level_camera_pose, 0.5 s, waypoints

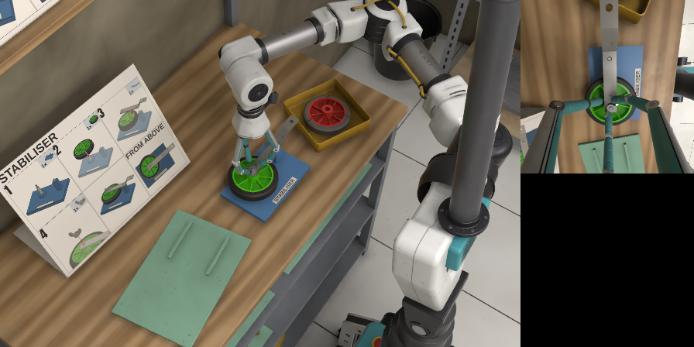R -23 1400 1018, 0 100 0, 38 0 -93, 24, tips 0 -17 199, 17 5 200, -16 12 200. Camera 2287, 0 82 58, 100 0 0
R494850505500600500538500407024t500500500i500500500m500500500

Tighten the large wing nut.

R495850505500600500506500400024i496517501m504484497
